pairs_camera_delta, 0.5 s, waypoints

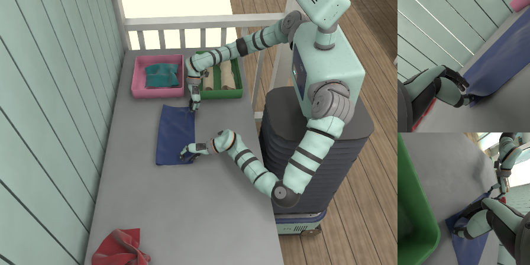R -34 -118 1470, -32 61 72, 28 79 -55, 20, tips 13 23 105, 18 56 105, 3 55 105. L -46 103 1282, -42 60 69, 91 25 34, 18, tips 13 -24 104, 18 -55 105, 3 -55 105. Base. Camera 1067, -2 -65 -76

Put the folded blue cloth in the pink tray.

R: position x=+23 y=-20 z=-17 rotation rx=-1.3 ry=+6.9 rz=-0.1 grip=+1 thumb thumb_x=+0 thumb_y=+0 thumb_z=+0 index index_x=+0 index_y=+1 index_z=+0 middle middle_x=+0 middle_y=+0 middle_z=+0 | L: position x=+44 y=-7 z=-21 rotation rx=+0.3 ry=+2.6 rz=-2.1 grip=-1 thumb thumb_x=+0 thumb_y=+0 thumb_z=+0 index index_x=+0 index_y=+0 index_z=+0 middle middle_x=+0 middle_y=+0 middle_z=+1 | base forward=+0 left=+0 turn_left=+0.0
